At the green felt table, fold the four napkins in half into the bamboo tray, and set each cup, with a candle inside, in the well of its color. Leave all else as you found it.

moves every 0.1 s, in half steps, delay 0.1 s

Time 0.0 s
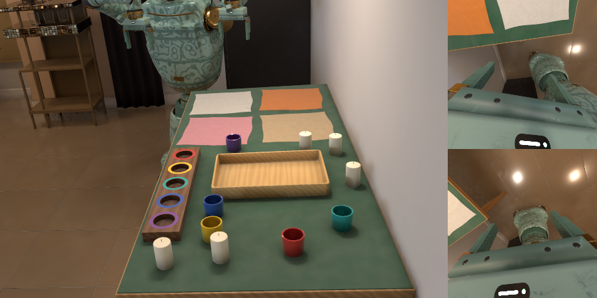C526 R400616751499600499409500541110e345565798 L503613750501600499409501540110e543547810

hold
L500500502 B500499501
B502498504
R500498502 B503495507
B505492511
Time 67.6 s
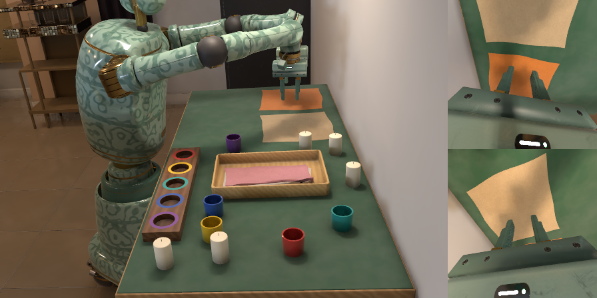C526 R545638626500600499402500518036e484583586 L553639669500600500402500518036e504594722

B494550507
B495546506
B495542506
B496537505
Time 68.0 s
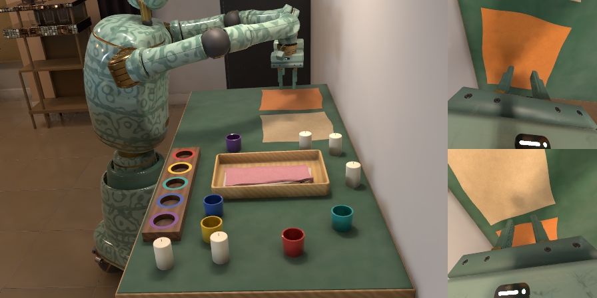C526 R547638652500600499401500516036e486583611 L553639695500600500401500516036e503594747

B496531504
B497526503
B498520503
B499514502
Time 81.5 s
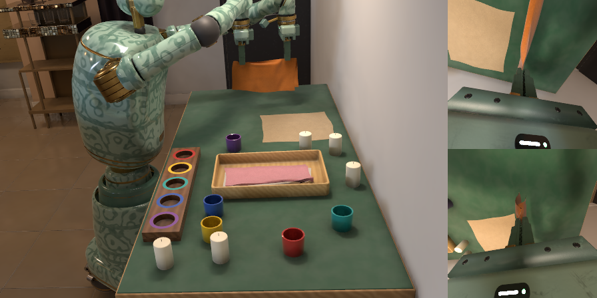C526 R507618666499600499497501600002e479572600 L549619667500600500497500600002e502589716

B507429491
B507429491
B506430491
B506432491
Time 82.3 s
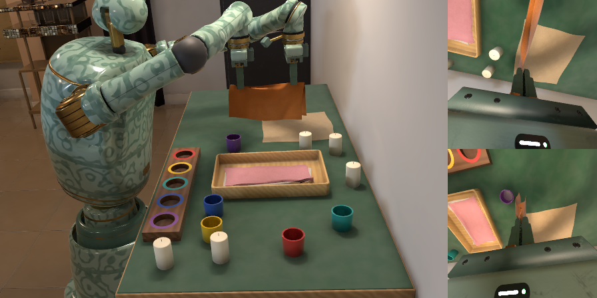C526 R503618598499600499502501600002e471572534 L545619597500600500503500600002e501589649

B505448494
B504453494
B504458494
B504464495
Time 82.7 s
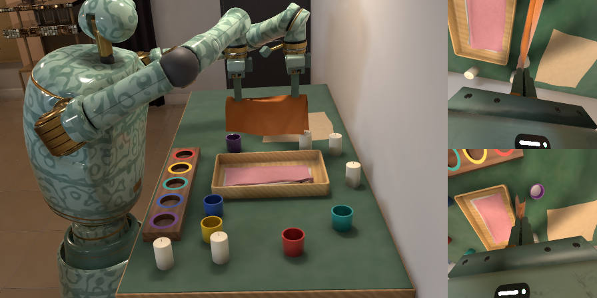C526 R501618572499600499504501600002e467572508 L543619570500600500505500600002e499589623

B503471496
B502478497
B501484498
B501490499
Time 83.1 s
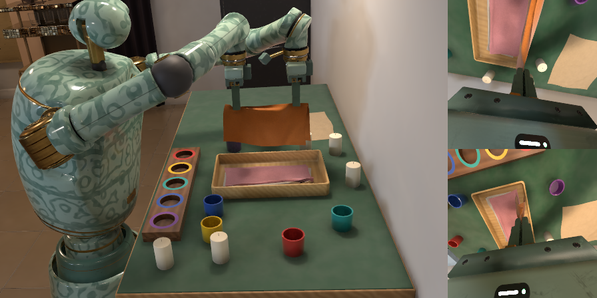C526 R499618557499600499505501600002e465572494 L541619554500600500506500600002e498589608

hold
hold
hold
hold
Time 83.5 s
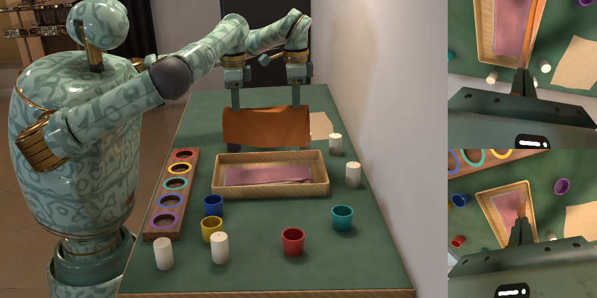C526 R499618554499600499506501600002e465572491 L541619552500600500506500600002e498589605

hold
hold
hold
hold
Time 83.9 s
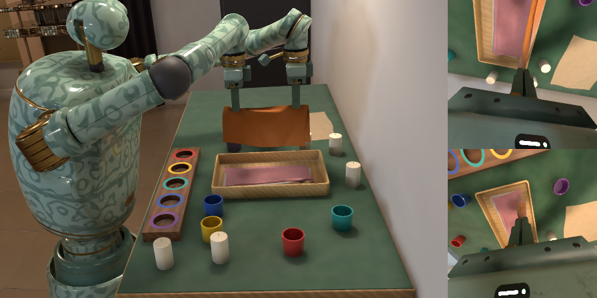C526 R499618554499600499506501600002e465572491 L541619552500600500506500600002e498589605

hold
hold
hold
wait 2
R498506500 L498506500
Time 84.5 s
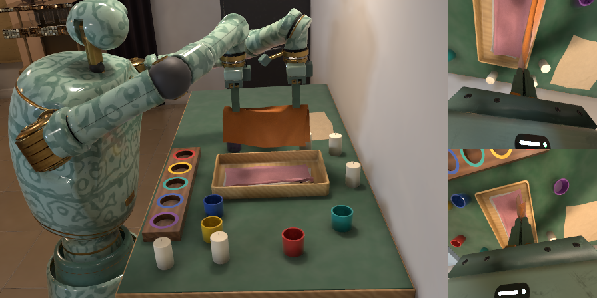C526 R499618554499600499506501600002e465572491 L541619552500600500506500600002e498589605

R498516498 L498516498
R497530496 L498530498
R495542497 L497542496
R495550497 L497550494
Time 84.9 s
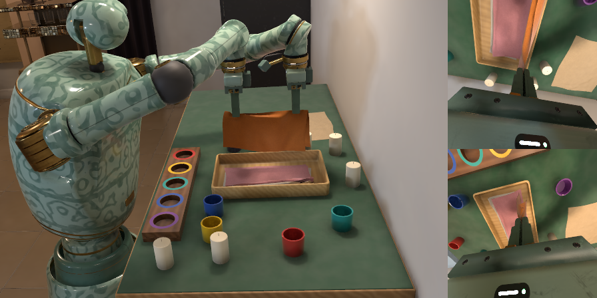C526 R499623554500600499506501600002e466575490 L541624551500600500506500600002e499592606

R495552493 L495552491
R496546488502502500500 L496546488502502500500
R496538484504502499500 L496538484
R495530480504500499500 L497528480504500499500
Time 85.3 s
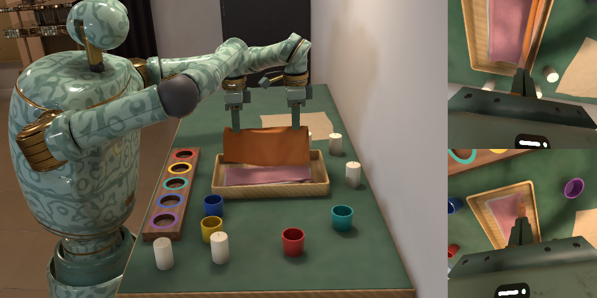C526 R498634552500600500506500600002e468581486 L540635549500600501507499600002e499599606

R497522478504500499500 L497522478504500499500
R497518476504500499500 L497518476504500497500
R496518474506500499500 L499518476506500497500
R496516472506500501500 L498516474506500499500
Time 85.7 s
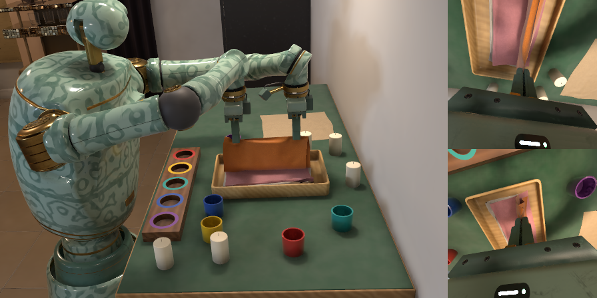C526 R498640547500600504506496600002e469585479 L540640544501600504506496600002e500602601

R498516472506500501500 L496516472506500499500
R496516474506500499500 L496516474506500499500
R496518474504500499500 L498516474506500499500
R496518474504500499500 L498518474506500499500
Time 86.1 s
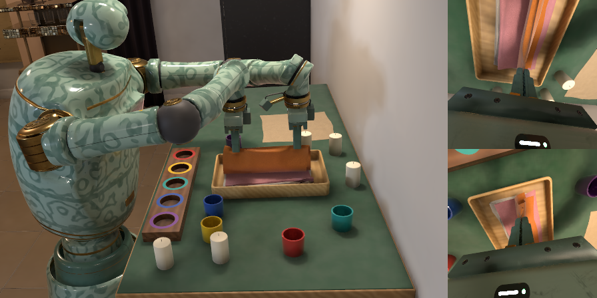C526 R497644541500600508506492599002e469589470 L539644538500600509506491599002e499603594

R496518474506500499500 L496518474506500497500
R496518474506500499500 L496518474506500497500
R497518476506500501500 L499518476506500499500
R497518476506500501500 L499518476506500499500
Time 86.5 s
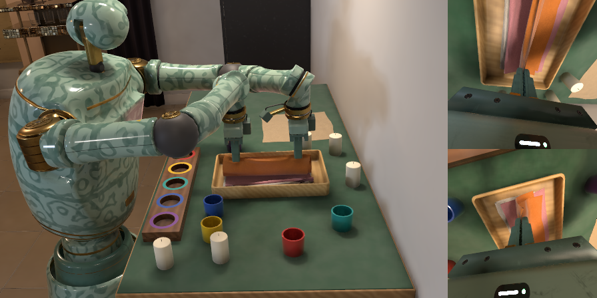C526 R497648535500599512506488599002e468593462 L539649533501599514506486599002e498605586

R497518476506500499500 L499518476506500499500
R497520478506500499500 L499518478506500499500
R497520480506500499500 L499518480504500497500
R497520480504500499500 L499518480504500497500
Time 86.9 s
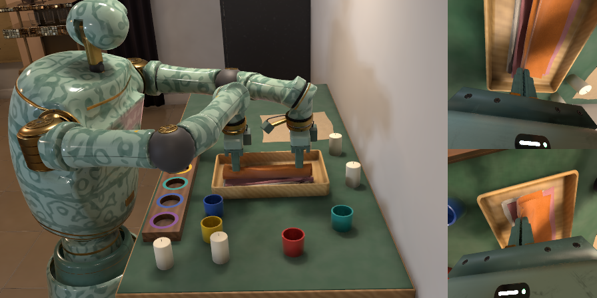C526 R497653530501598517506483598002e466598455 L539653528501598518506482598002e496606577

R496518482504500499500 L498516482
R496514484 L498514484502502500500
R496512488 L498512488
R497508492 L499508492502500498500
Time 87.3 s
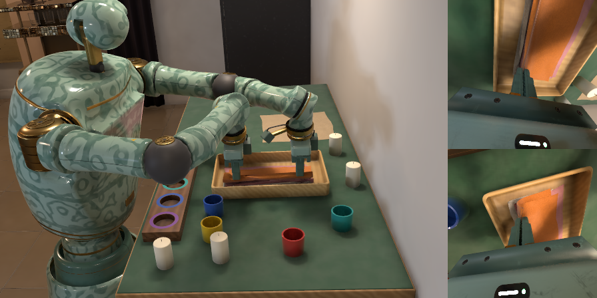C526 R496656526501598520506480598002e464601450 L538657524501598520507480598002e494608571

R497504496 L499504496
L500500498
hold
L500498500
hold
